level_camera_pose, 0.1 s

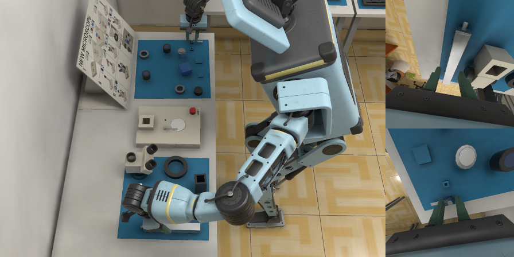R 7 1556 1483, -5 100 0, -100 -5 -1, 26. L -73 1518 620, 42 91 -1, 2 0 100, 42. Base. Camera 1585, 1 84 55, 100 -1 0
R502889621495600500400495499026 L482879405542591499502500600042 B500500500

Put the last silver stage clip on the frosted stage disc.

R502889621494600499400494499000 L482880405
